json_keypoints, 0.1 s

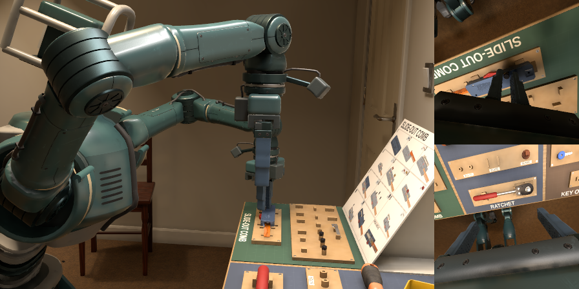R 414 -202 251, 0 0 -100, 0 -100 0, 110. L 431 305 42, 0 0 -100, 60 80 0, 15. Base. Camera 403 -1007 432, -7 98 -18, 100 8 2
{"right": {"points": [414.2, -201.7, 370.9, 414.1, -136.8, 250.9, 414.2, -266.8, 251.0]}, "left": {"points": [430.5, 305.0, 161.6, 441.6, 319.4, 41.7, 420.4, 291.1, 41.6]}, "base": [0.0, 0.0, 0.000]}

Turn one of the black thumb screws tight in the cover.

{"right": {"points": [414.4, -201.6, 370.9, 414.3, -136.7, 250.9, 414.4, -266.7, 251.0]}, "left": {"points": [430.8, 304.7, 161.6, 432.8, 322.8, 41.7, 429.2, 287.7, 41.6]}}
